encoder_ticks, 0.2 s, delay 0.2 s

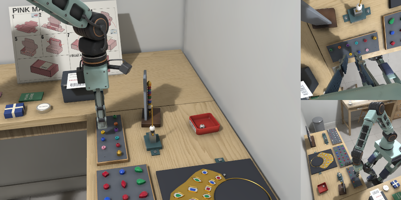R joints 12 29 36 109 -22 50 42, 466 135 65, 0 -1 -100, -11 -99 1, 26. Torso joints 323. Base. Camera 404 -637 594, 22 82 -52, 96 -27 -2
2181,2375,2460,3288,1795,2613,2531,26,323,0,0,2048

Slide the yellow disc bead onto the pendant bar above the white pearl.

2176,2384,2454,3294,1789,2600,2537,26,323,0,0,2048
